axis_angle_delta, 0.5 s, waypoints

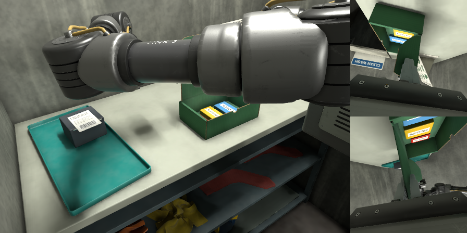R 619 -48 181, -3 90 -43, -100 -3 1, 9. L 588 186 186, -1 -76 -65, 100 -1 0, 0. Base. Camera -79 560 523, 74 -40 -54, -50 -86 -4

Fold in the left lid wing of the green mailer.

right position: -0.9 0.1 0.0; rotation: 0.00 -1.00 -0.10 5.4; gripper: 0.7
left position: -2.0 -3.2 -0.3; rotation: 0.02 0.14 0.99 1.6
base: 0.0 0.0 0.0
